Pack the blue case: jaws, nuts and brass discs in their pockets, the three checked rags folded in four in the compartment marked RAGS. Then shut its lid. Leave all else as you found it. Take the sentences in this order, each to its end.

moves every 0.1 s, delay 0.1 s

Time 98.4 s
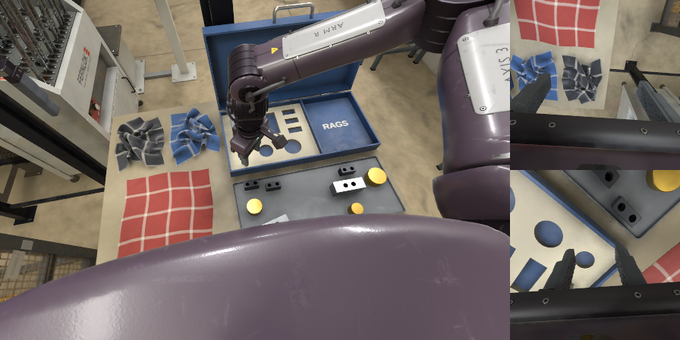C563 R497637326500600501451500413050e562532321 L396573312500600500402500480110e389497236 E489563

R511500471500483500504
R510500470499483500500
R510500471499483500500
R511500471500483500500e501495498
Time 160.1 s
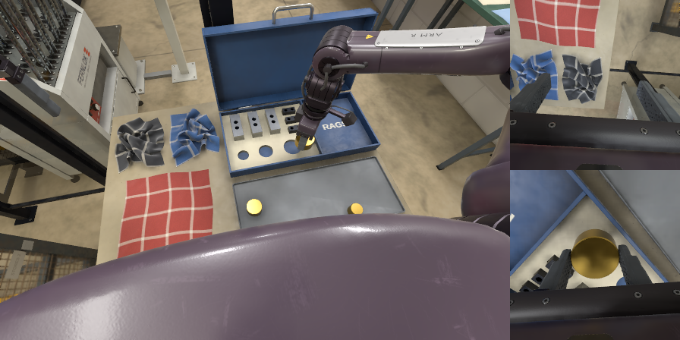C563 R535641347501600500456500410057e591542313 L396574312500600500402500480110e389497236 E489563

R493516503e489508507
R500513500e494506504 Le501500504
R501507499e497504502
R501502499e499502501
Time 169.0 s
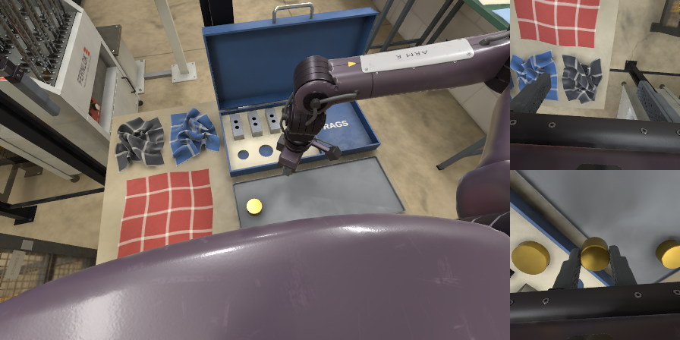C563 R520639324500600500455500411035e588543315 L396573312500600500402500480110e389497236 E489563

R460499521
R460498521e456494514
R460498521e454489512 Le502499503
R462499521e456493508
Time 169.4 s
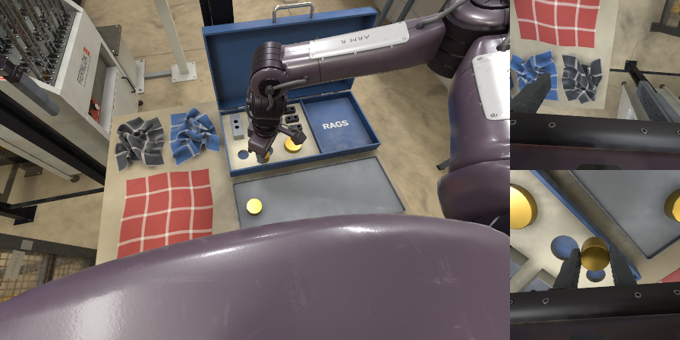C563 R501638333500600500455500411035e569541321 L396573312500600500402500480110e389497236 E489563

R467503518e463503506
R474508514e468508503
R485513509e477509501
R496516503501500500500
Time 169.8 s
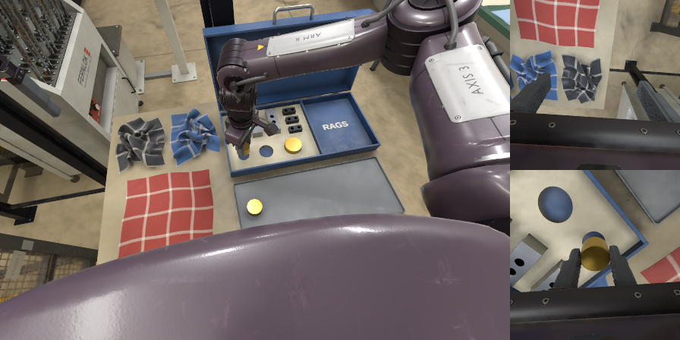C563 R490642340500600500455500411035e556543323 L396573311500600500402500480110e390497236 E489563

R500511500
R502508498
hold
hold
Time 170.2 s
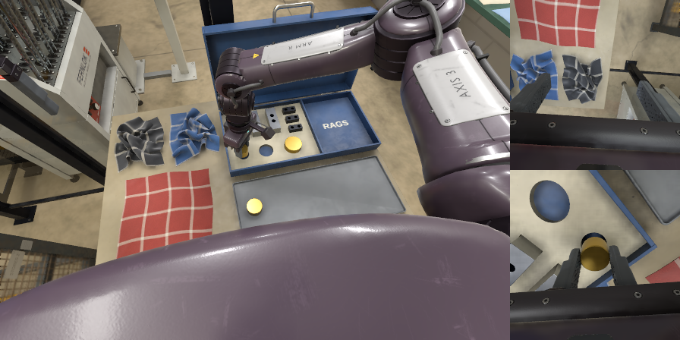C563 R489646340500600500455500411035e554545323 L396572312500600500402500480110e389497236 E489563

hold
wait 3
R502499500
hold
hold
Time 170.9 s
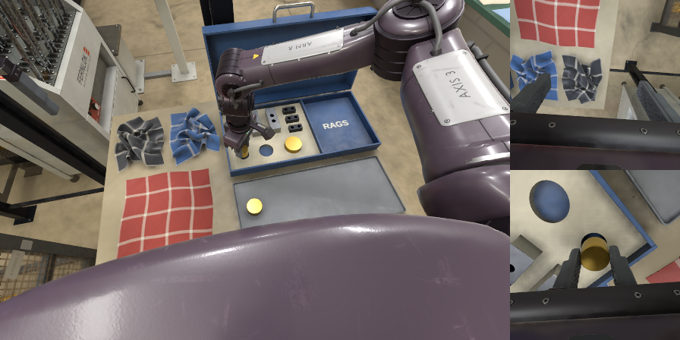C563 R489646340500600500455500411035e554545323 L396572312500600500402500480110e389497236 E489563

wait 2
R501499499
R502500499
R502501499
R502502499
R501503499
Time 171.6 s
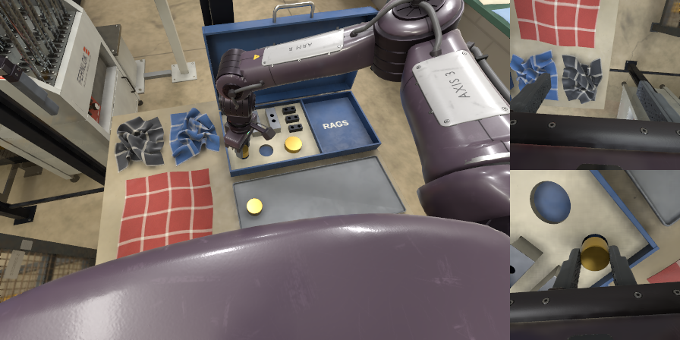C563 R490647340500600500455500411035e554546323 L396572312500600500402500480110e389497236 E489563

R501504499
R501504499
R501504499
R501503499
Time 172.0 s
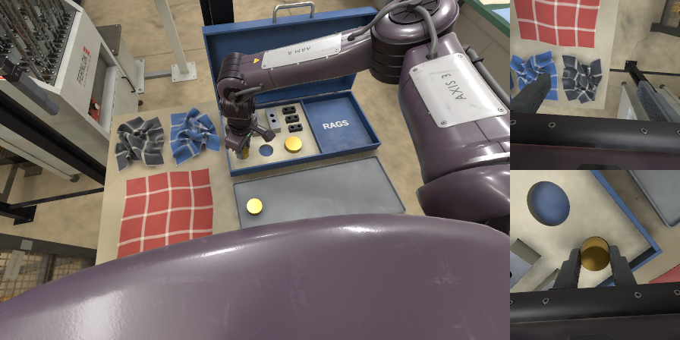C563 R490650340500600500455500410035e554547323 L396572312500600500402500480110e390497236 E489563

R501503499
R501503499
R501502499
R501501499
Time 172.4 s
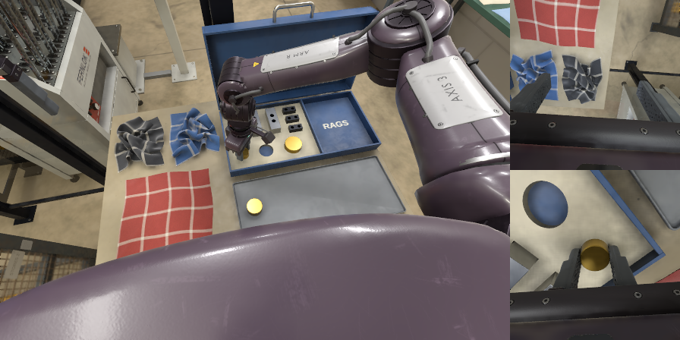C563 R490652340500600500455500411035e554548323 L396572312500600500402500480110e389497236 E489563

R501501499
R501502499
hold
R501499499
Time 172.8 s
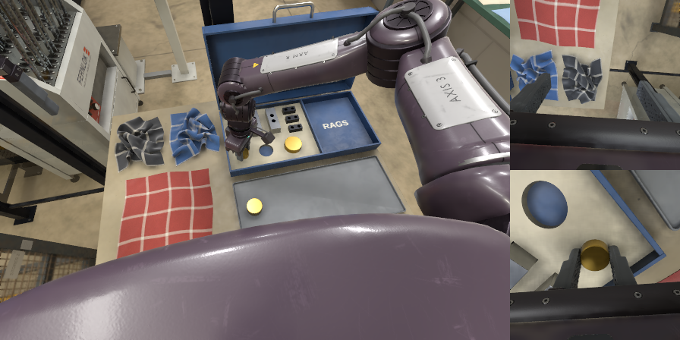C563 R490652341500600500455500411035e553548324 L396572312500600500402500480110e389497237 E489563

hold
hold
hold
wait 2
R501500500500500500514
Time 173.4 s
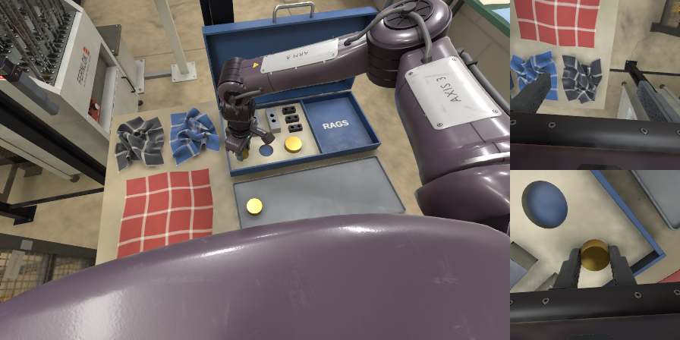C563 R490652340500600500455500411035e554548323 L396572312500600500402500480110e389497236 E489563

R501499499500500500512
hold
hold
R501499500
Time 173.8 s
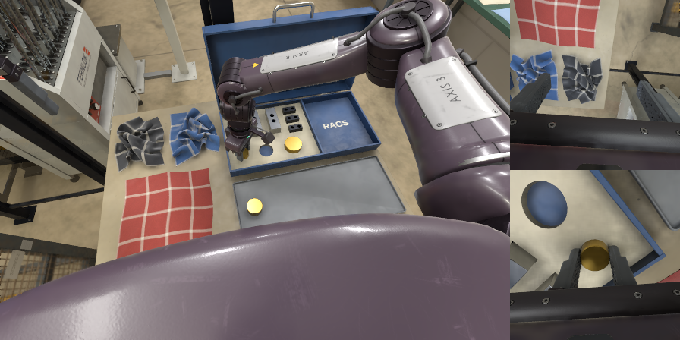C563 R490652340500600500455500410047e554548323 L396572312500600500402500480110e389497236 E489563

hold
hold
hold
R501495499
R501489499
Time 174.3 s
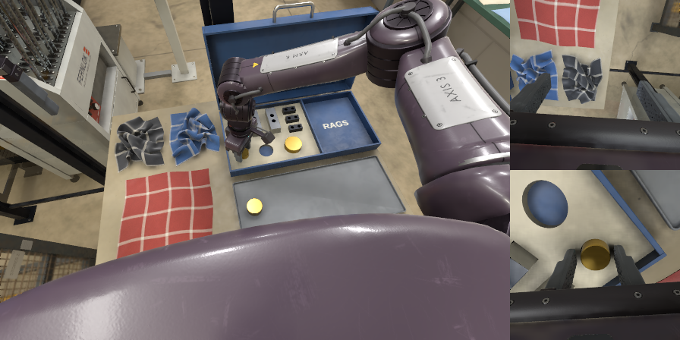C563 R490651341500600500455500410047e554548323 L396572312500600500402500480110e389497236 E489563

R502480498
R503474494499500500503
R505476480
R508483465500499500507
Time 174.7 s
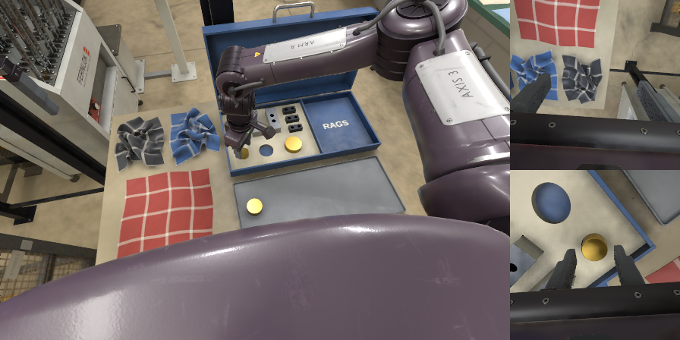C563 R490642339500600500455500411047e557543323 L396572312500600500402500480110e390497236 E489563

R510491456e513495499
R511497452500500500511e510499499
R511500451e508502500
R511500452499500500504e503504499
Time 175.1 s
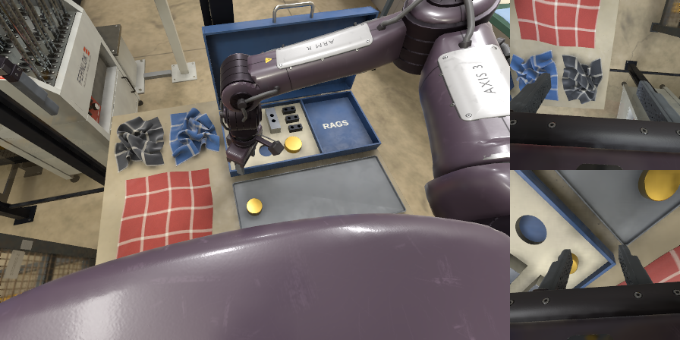C563 R494639319500600500456500410058e562543323 L396572312500600500402500480110e389496237 E489563

R510501452e500502500
R510504454e492496500
R508514465e489501501
R506525479e490514502
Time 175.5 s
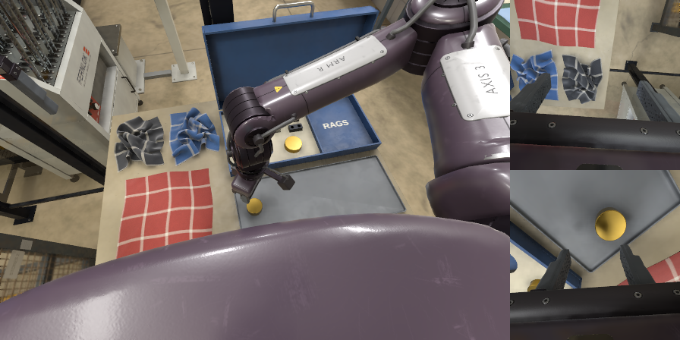C563 R498641299500600500456500410062e560542323 L396572312500600500402500480110e389496237 E489563

R503525490e494514501
R501519497e496511501
R501513500
R501509499
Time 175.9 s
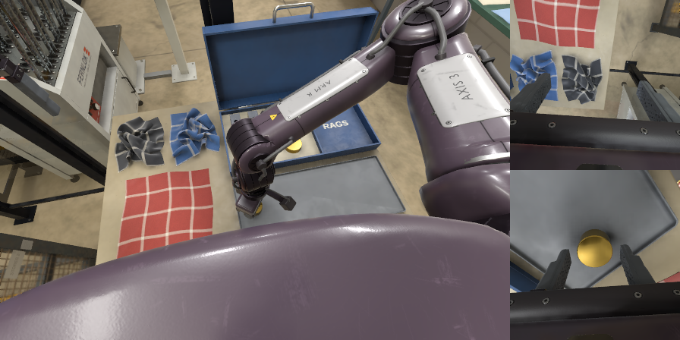C563 R499651296500600500456500410062e558548323 L396573312500600500402500480110e389497237 E489563

R501507499
R501504500
R501502499
hold
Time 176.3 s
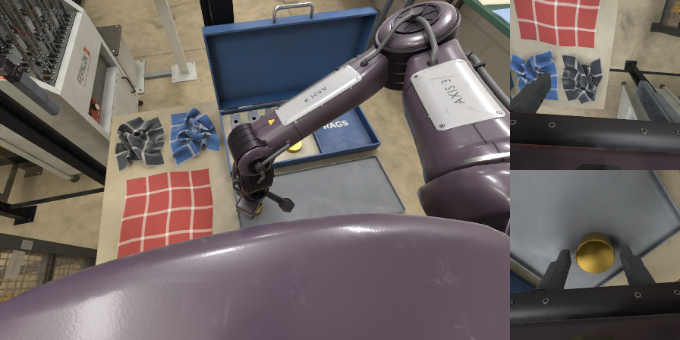C563 R499654296500600500456500410062e558550323 L396573312500600500402500480110e389497237 E489563

hold
R501499499500500500460
R501499499500500500460
R501499500500500500460
hold
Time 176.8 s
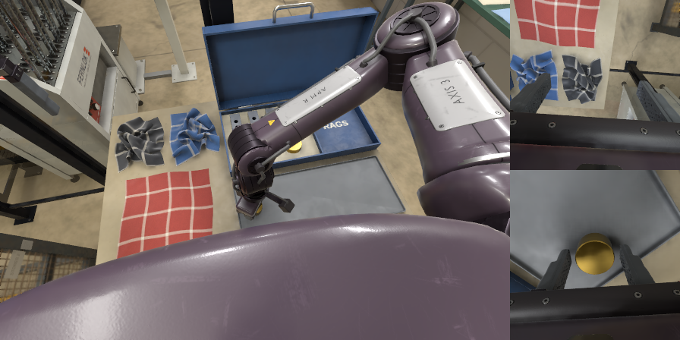C563 R499654296500600499456500410047e558550323 L396573312500600500402500480110e389497237 E489563

R501500499500500500460
R501500499500500500490
R501500499500500501490
R501500499500500501490
hold
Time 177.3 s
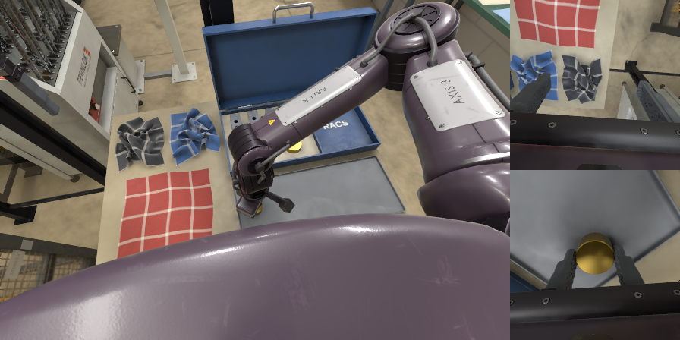C563 R499654296500600499456499410046e558550323 L396573312500600500402500480110e389497237 E489563

hold
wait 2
R501495499
R501489499
R500479500
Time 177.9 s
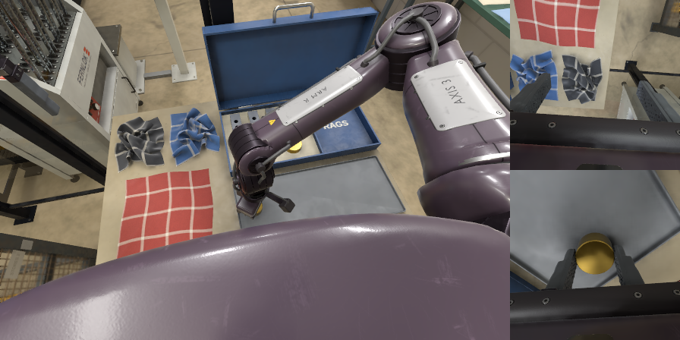C563 R499653296500600499456499410046e559549323 L396573312500600500402500480110e389497237 E489563

R501471502
R504468514
R507471528
R509483540e519484495
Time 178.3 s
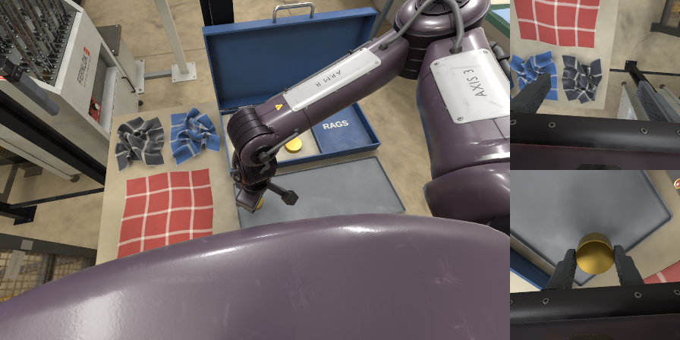C563 R500641300500600499456499410046e565541323 L396573312500600500402500480110e390497237 E489563

R511494546501501500500e515490495
R511498548e512495496
R511498548e510496497
R511497547
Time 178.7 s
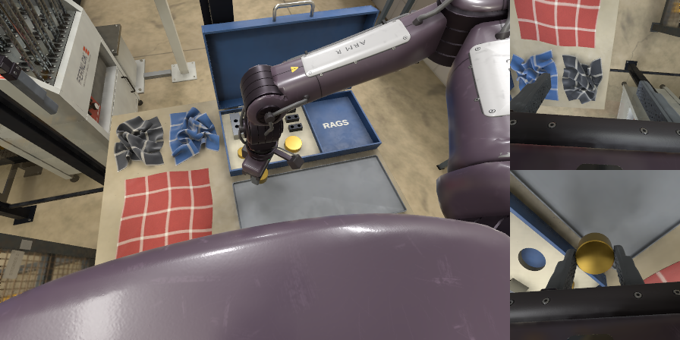C563 R504638320500600500455500410046e571537320 L396572312500600500402500480110e389496236 E489563

R511498546
R509502541
R508506534
R505512521
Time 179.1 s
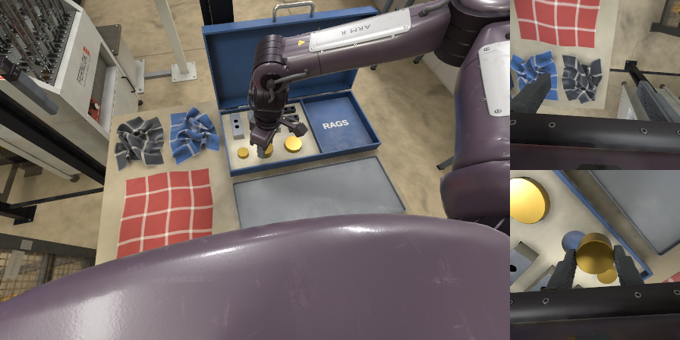C563 R508639340500600500455500411046e572538320 L396572312500600500402500480110e389496236 E489563

R503515510
R502513502
R501508499e493503502
hold
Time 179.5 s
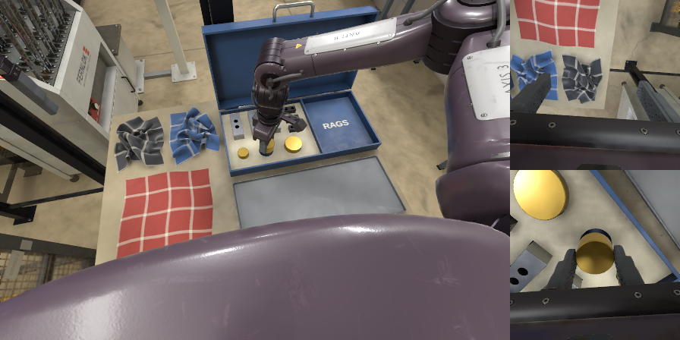C563 R509646344500600500455500410046e570541321 L396572311500600500402500480110e389496236 E489563

hold
hold
R501498499
hold
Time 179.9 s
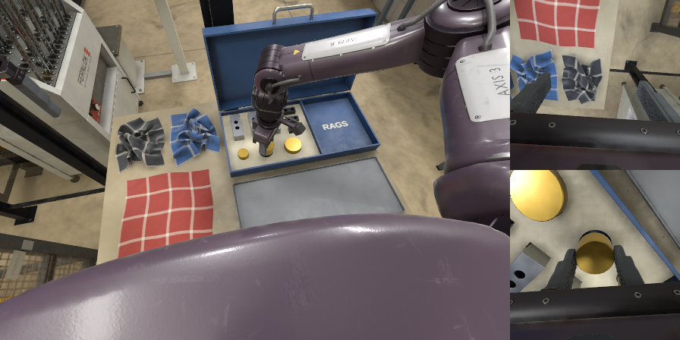C563 R509648344500600500455500411046e570542321 L396574311500600500402500480110e389497236 E489563

hold
R500499499
R500500499
R500501499
R500502499
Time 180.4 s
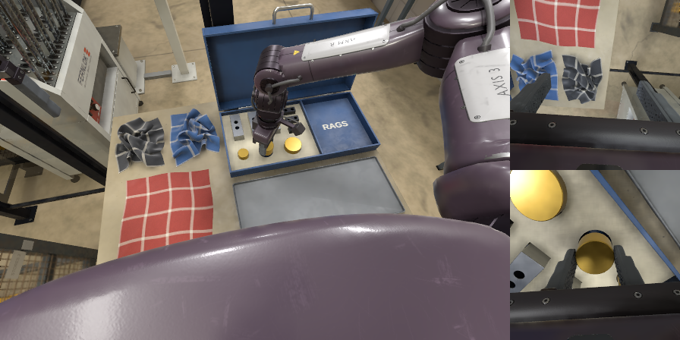C563 R509648345500600500455500411046e570543321 L396573312500600500402500480110e389497236 E489563

R501503499
R501503499
R501503499
R501503499
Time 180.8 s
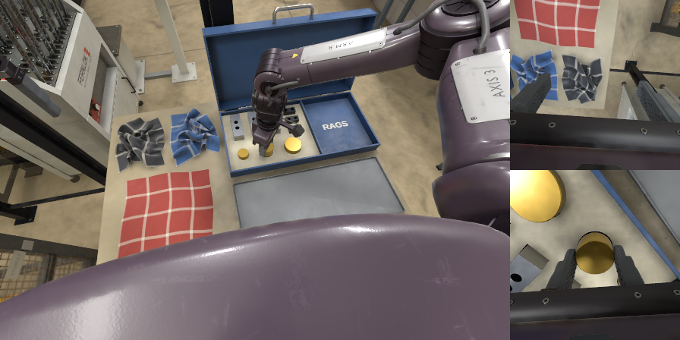C563 R508650345500600500455500410046e569544321 L396573312500600500402500480110e389497236 E489563

R501503499
R501503499
R501502499
R501501499
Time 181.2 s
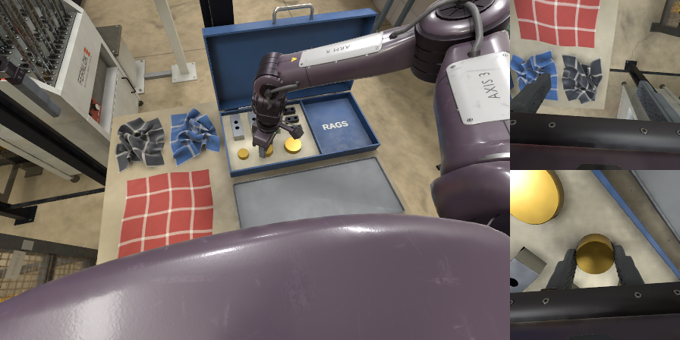C563 R509652345500600500455500411046e569545322 L396573312500600500402500480110e389497236 E489563

R501501499
hold
R501501499500500500500
hold
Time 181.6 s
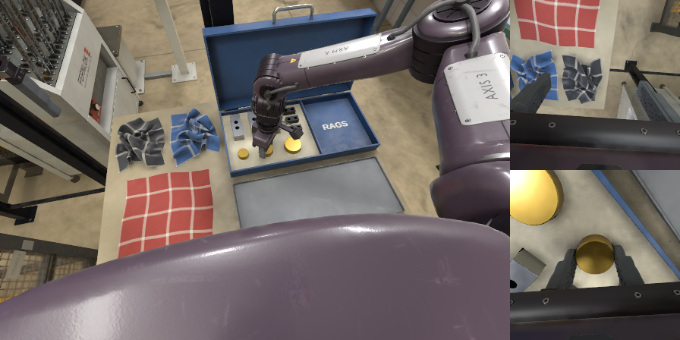C563 R508653345500600500455500410046e568545322 L396573312500600500402500480110e389497237 E489563

hold
R501498499
hold
hold
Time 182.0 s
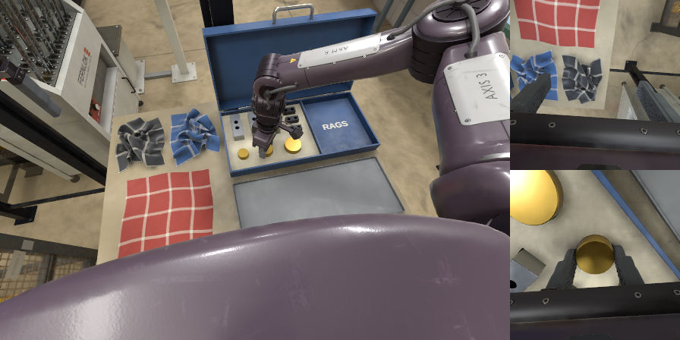C563 R509653345500600500455500410046e568545322 L396573312500600500402500480110e389497236 E489563

hold
hold
hold
R501499499500500500515
R501499499500500500512
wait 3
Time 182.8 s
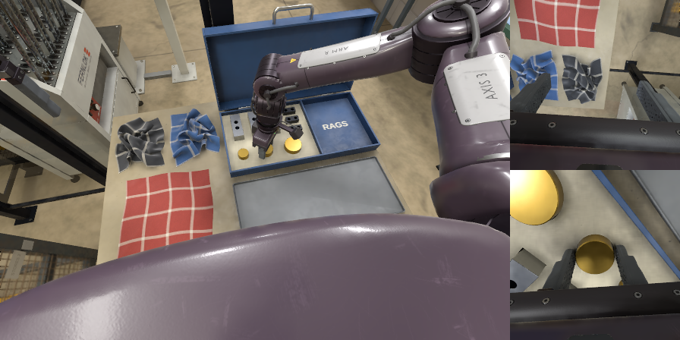C563 R508653345500600500455500411061e568545322 L396573312500600500402500480110e389497236 E489563

hold
hold
hold
R501495499
R501489498
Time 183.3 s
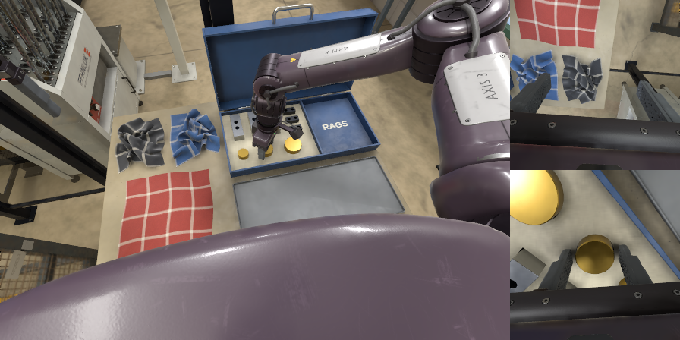C563 R509652345500600500455500411058e569545322 L396573312500600500402500480110e389497236 E489563

R501481498
R501473498500500500495
R503465495
R506461490500500500488
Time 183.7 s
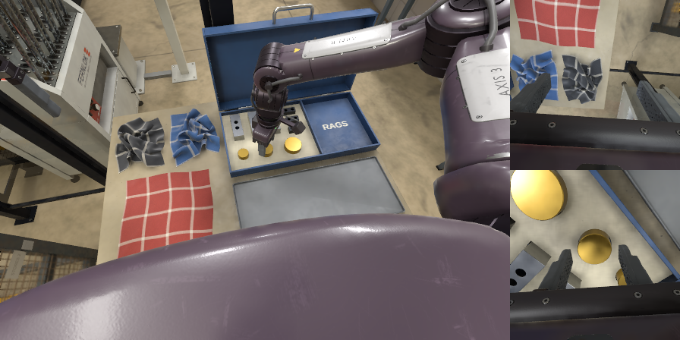C563 R509643344500600500455500411058e572539321 L396573312500600500402500480110e389497236 E489563

R508463486e514478493
R509467485500500500484
R507473487e509481493
R506480489e504482494
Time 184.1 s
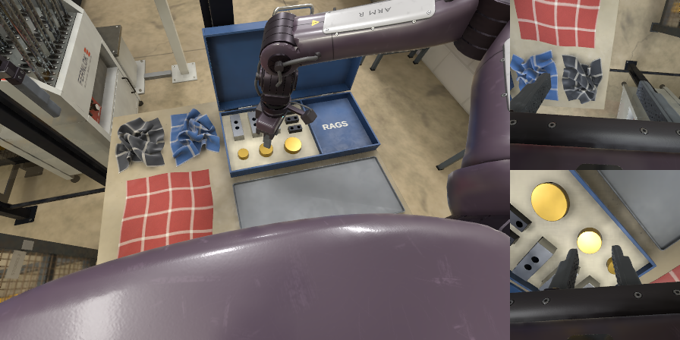C563 R512627339500600500455500410042e578530317 L396573312500600500402500480110e389497237 E489563

R505486492e501488496
R503491495e501494498
R502496497
R501498498500500500503
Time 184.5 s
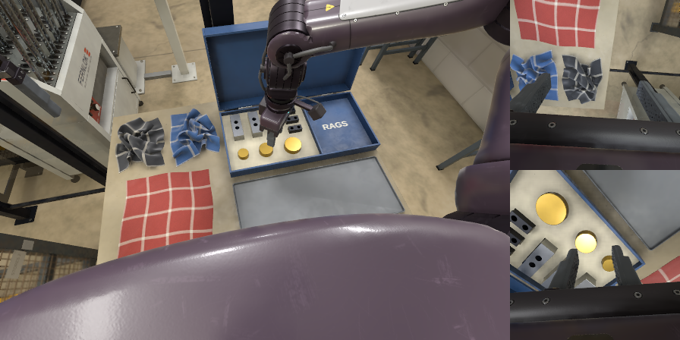C563 R513622336500600500455500411042e580527316 L396574312500600500402500480110e389497237 E489563

hold
hold
R501500499500500500496
hold
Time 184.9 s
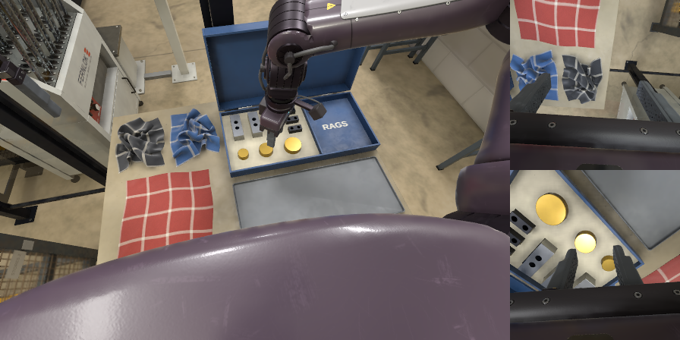C563 R513622336500600500455500411045e580527316 L396574312500600500402500480110e389497237 E489563

hold
R501499500500500500505
hold
hold
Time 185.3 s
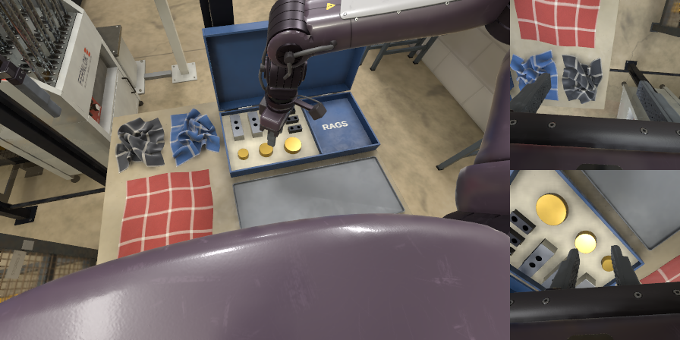C563 R513622336500600500455500411040e579527316 L396574312500600500402500480110e389497237 E489563

hold
B500501500
B496508500
B490521501
B483534502
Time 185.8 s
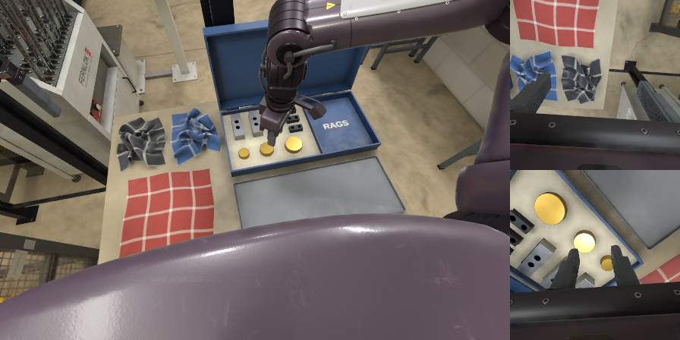C564 R512622335500600499455499411040e577527314 L395573311500600499402499480110e387497235 E489563

B479543503
B478545503
B481541503
B486530502
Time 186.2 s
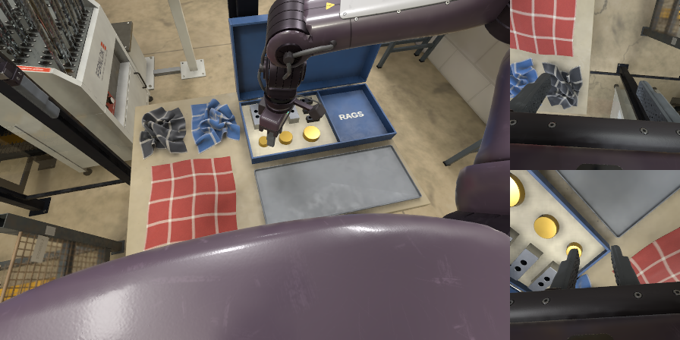C563 R514621336501600500455501410040e581527317 L396574312501600500402501480110e391497238 E489563

B493515501
hold
hold
R502500499
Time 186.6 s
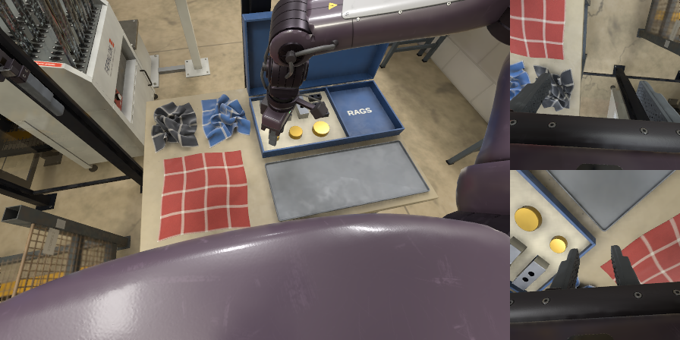C563 R514622336500600500455500411040e580527315 L397573312500600500402500480110e389497237 E489563

hold
hold
hold
hold
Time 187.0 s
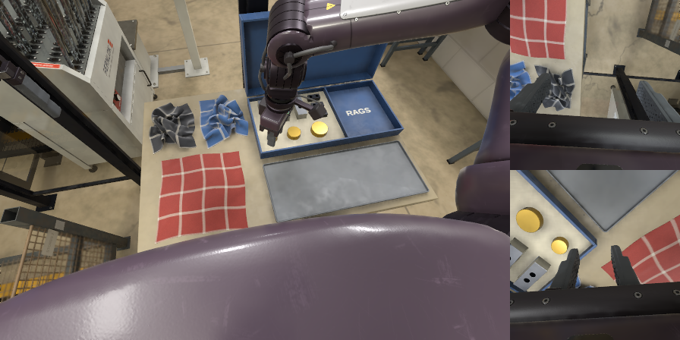C563 R513622336500600500455500411040e580527316 L396574312500600500402500480110e389497237 E489563

hold
hold
hold
E510496
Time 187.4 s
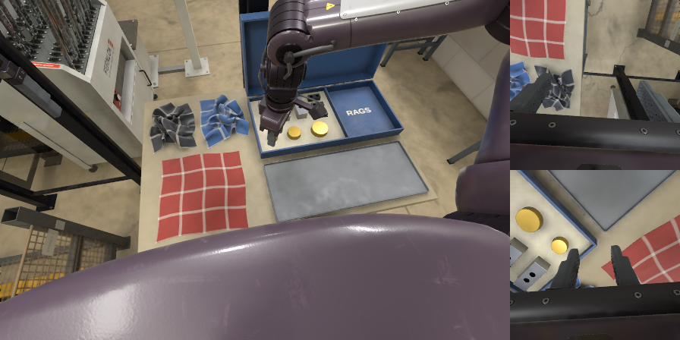C563 R513622336500600500455500411040e579527315 L396574312500600500402500480110e389497236 E489563

E533486
E558476
E570471
E559476
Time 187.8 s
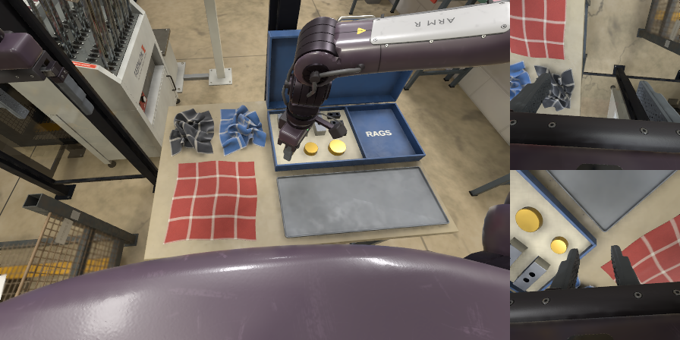C559 R533623330500600500439500421040e594528297 L413575329500600500400500500110e392499257 E500558

hold
hold
hold
hold
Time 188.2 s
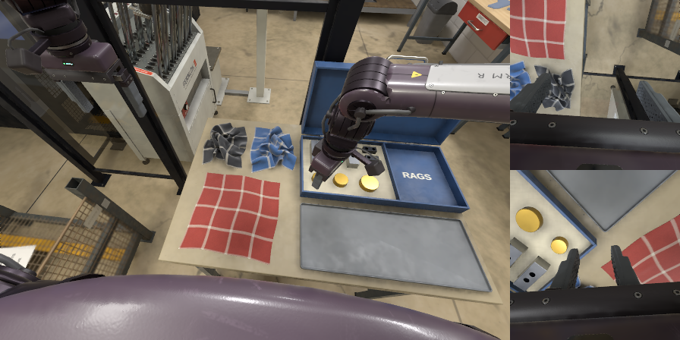C556 R545624324500600500429500429040e601529284 L426576338500600500401500512110e395499269 E507556

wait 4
L498500498
L494500497
L490500497501499500500
L487501496502498500500e496501495
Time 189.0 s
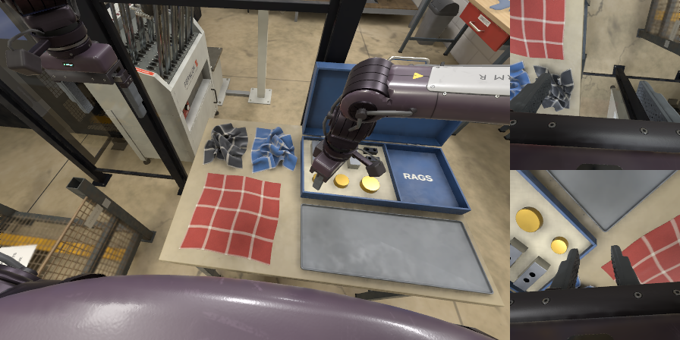C556 R545624324500600500429500429040e601529284 L424576338500600500401500512110e394500268 E507556

L483502495e496501492
L480503494502499500500e494502491
L478504493502498500500e491504489
L476506491502498500500e490506488
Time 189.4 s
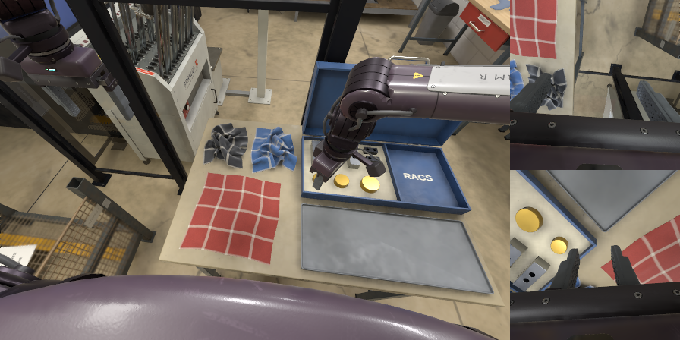C556 R545624324500600500429500429040e601529284 L416578336501600503400500510110e390502262 E507556

L475510489501498500500e489508487
L475512487501498499500e488510486
L476515486501499498500e487512485
L478518484501500498500e486514485
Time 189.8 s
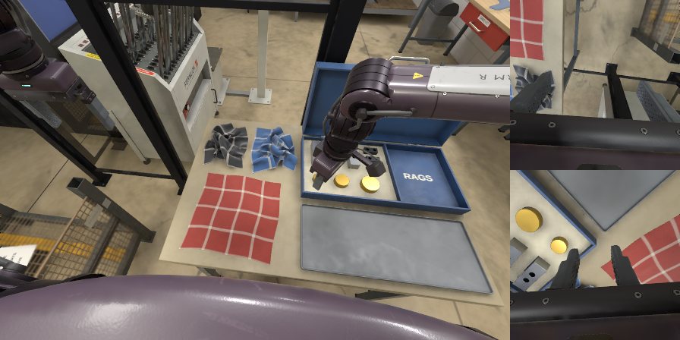C556 R545624324500600500429500429040e601529284 L405583332502600505400502507110e384507255 E507556

L482521483501501498500e486516485
L486525483501502497500e486520486
L491529483500503496500
L497531484500504495500
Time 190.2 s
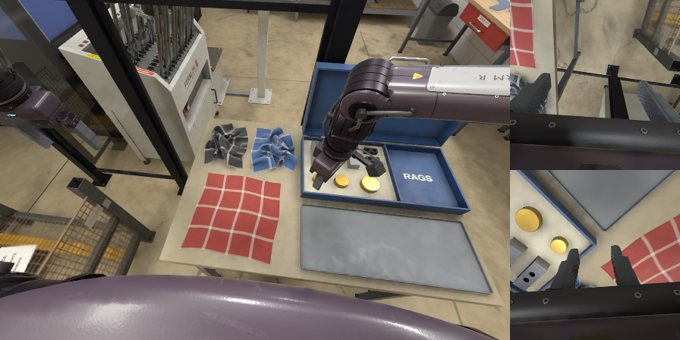C556 R545624324500600500429500429040e602529284 L397594325508600506401507509110e377516247 E507556

L505533484500506495500e487527492
L511535485500507495500e487532495
L518536486500509494500e489533500
L525535488501511494500e491533503
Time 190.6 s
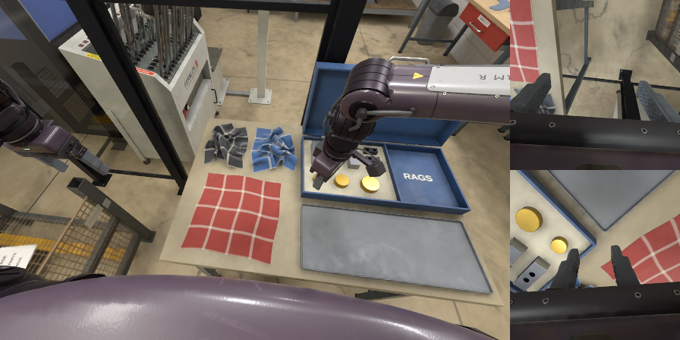C556 R545624324500600500429500429040e602529284 L400609319517599505403515519110e372528244 E507556

L532534489501513494500e492533506
L537532490501515494500e494532510
L541528491502516495500e496531513
L543525491502518496500e498529518
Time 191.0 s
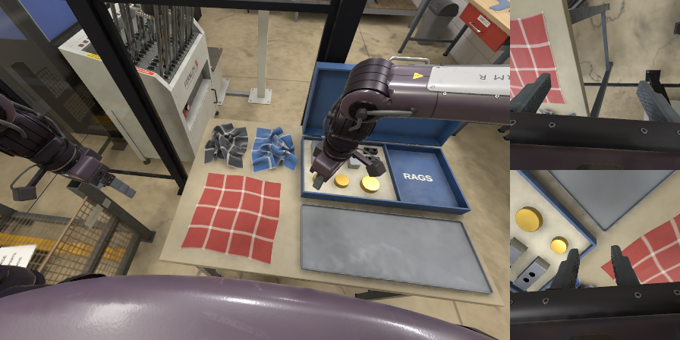C556 R545624324500600500429500429040e602529284 L414624315527596501411524539110e370541247 E507556

L545522491503519496500e500526522
L544520490503519497500
L543516490504520498500
Re498501501 L540514488504521499500e506516526
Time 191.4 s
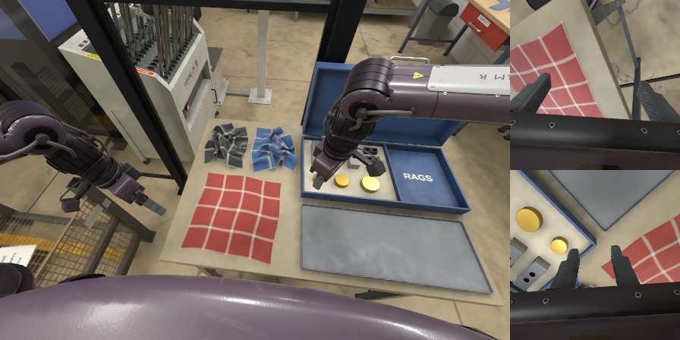C556 R545624324500600500429500429040e602529284 L433634311531595497428526564110e370551256 E507556

L537511488504522500500e506511527
L535509488505523501500e508506531
L529508486505521502500e509502528
L522507486505520503500e509497526
